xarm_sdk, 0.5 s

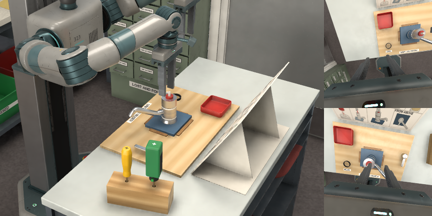R 565 -123 183, 0 -1 -100, 1 -100 1, 48. L 486 160 253, 0 0 -100, 1 -100 0, 63. Camera 1344 -1508 1150, -42 72 -55, 86 51 1
right.set_servo_cartesian([564.8, -122.8, 182.7, 179.6, -0.2, 0.6])
right.set_gripper_position(319)
left.set_servo_cartesian([486.1, 159.6, 253.4, -179.7, 0.0, 0.6])
left.set_gripper_position(420)

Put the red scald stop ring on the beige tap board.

right.set_servo_cartesian([554.2, -80.9, 172.6, 179.8, -0.2, 0.6])
left.set_servo_cartesian([486.3, 159.9, 253.3, -179.7, 0.0, 0.6])
